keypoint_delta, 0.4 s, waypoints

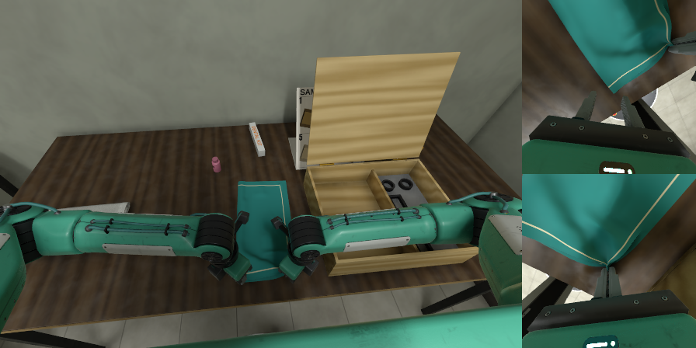R 96 675 232, 0 100 0, 66 0 75, 2. L -70 636 213, 9 100 0, 79 -7 -61, 48. Base. Head -6 49. Camera 687, 0 75 66, 100 0 0

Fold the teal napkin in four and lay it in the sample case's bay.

R501491499496500496501501504 L532536501478507499477497499 B500500500
